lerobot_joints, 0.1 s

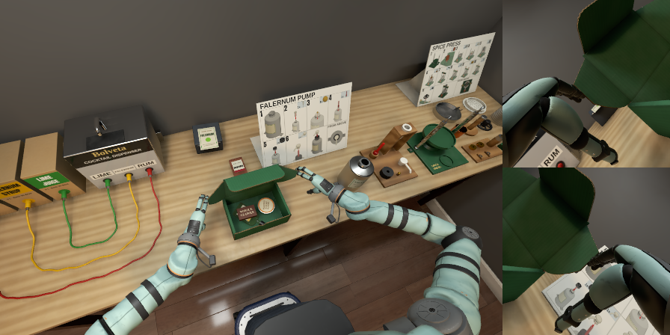R joints 37 70 -46 119 7 -29 82, 535 -196 1020, 58 30 -76, 67 35 65, 81, tips 13 -11 103, 15 88 104, 3 90 105. L joints 57 74 -70 121 -6 -38 109, 534 171 1020, 58 -29 -76, -68 34 -65, 81, tips 13 11 103, 15 -88 104, 3 -90 106. Torso joints 287. Base. Camera 226 150 1797, 47 -20 -86, -33 -94 5
{"right_j1.pos": 37.1, "right_j2.pos": 70.3, "right_j3.pos": -45.6, "right_j4.pos": 118.7, "right_j5.pos": 7.3, "right_j6.pos": -29.4, "right_j7.pos": 81.8, "right_grip.pos": 100, "right_thumb_x.pos": 12.8, "right_thumb_y.pos": -11.0, "right_thumb_z.pos": 103.1, "right_index_x.pos": 14.6, "right_index_y.pos": 87.7, "right_index_z.pos": 104.5, "right_middle_x.pos": 3.2, "right_middle_y.pos": 89.6, "right_middle_z.pos": 105.3, "left_j1.pos": 57.0, "left_j2.pos": 73.8, "left_j3.pos": -70.4, "left_j4.pos": 120.6, "left_j5.pos": -5.8, "left_j6.pos": -38.5, "left_j7.pos": 109.3, "left_grip.pos": 100, "left_thumb_x.pos": 13.3, "left_thumb_y.pos": 10.8, "left_thumb_z.pos": 102.9, "left_index_x.pos": 15.3, "left_index_y.pos": -87.9, "left_index_z.pos": 104.5, "left_middle_x.pos": 3.3, "left_middle_y.pos": -89.5, "left_middle_z.pos": 105.5, "t1.pos": 287.1, "forward.pos": 0.0, "left.pos": 0.0, "turn_left.pos": 0.0}

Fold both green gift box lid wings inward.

{"right_j1.pos": 39.8, "right_j2.pos": 73.0, "right_j3.pos": -49.5, "right_j4.pos": 117.7, "right_j5.pos": 6.6, "right_j6.pos": -16.9, "right_j7.pos": 76.9, "right_grip.pos": 100, "right_thumb_x.pos": 13.0, "right_thumb_y.pos": -10.6, "right_thumb_z.pos": 103.7, "right_index_x.pos": 17.9, "right_index_y.pos": 89.5, "right_index_z.pos": 104.4, "right_middle_x.pos": 3.3, "right_middle_y.pos": 89.7, "right_middle_z.pos": 105.3, "left_j1.pos": 55.7, "left_j2.pos": 74.7, "left_j3.pos": -69.1, "left_j4.pos": 119.6, "left_j5.pos": -13.5, "left_j6.pos": -25.4, "left_j7.pos": 107.4, "left_grip.pos": 100, "left_thumb_x.pos": 13.2, "left_thumb_y.pos": 11.2, "left_thumb_z.pos": 103.7, "left_index_x.pos": 18.0, "left_index_y.pos": -89.7, "left_index_z.pos": 103.6, "left_middle_x.pos": 3.3, "left_middle_y.pos": -89.5, "left_middle_z.pos": 105.6, "t1.pos": 287.1, "forward.pos": 0.0, "left.pos": -0.1, "turn_left.pos": 0.0}
